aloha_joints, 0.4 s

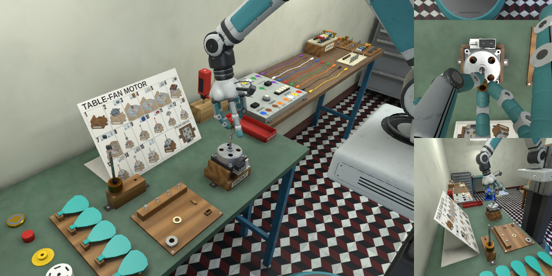R joints -11 36 102 4 59 -27, 521 107 218, -29 0 -96, 78 58 -23, 8, tips 0 -12 146, 98 -32 142, 7 9 147, -8 10 146, -89 -29 145. Torso joints 798. Base. Camera 4 819 761, 54 -62 -57, -74 -68 4
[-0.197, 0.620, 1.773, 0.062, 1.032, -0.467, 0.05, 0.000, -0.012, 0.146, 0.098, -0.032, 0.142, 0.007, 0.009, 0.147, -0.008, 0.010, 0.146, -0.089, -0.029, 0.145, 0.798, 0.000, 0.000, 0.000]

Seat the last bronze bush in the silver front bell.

[-0.220, 0.486, 1.981, 0.020, 0.730, -0.420, 0.00, 0.000, -0.001, 0.140, 0.100, -0.032, 0.140, 0.001, 0.001, 0.141, -0.001, 0.003, 0.141, -0.089, -0.029, 0.145, 0.798, 0.000, 0.000, 0.000]
